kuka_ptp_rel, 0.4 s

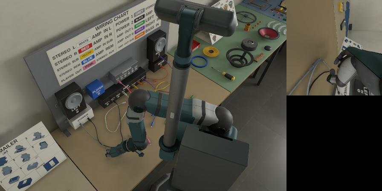R joints -103 72 114 -61 -59, -30 502 43, 40 58 -71, -83 56 0, 10, tips 17 29 107, 18 65 108, 7 43 74. Torso joints 803. Base. Camera -579 94 1326, 60 23 -77, 36 -93 0

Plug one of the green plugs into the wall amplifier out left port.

PTP_REL {A1 -0.03, A2 0.13, A3 -0.30, A4 0.21, A5 -0.02}
GRIP(10.1)
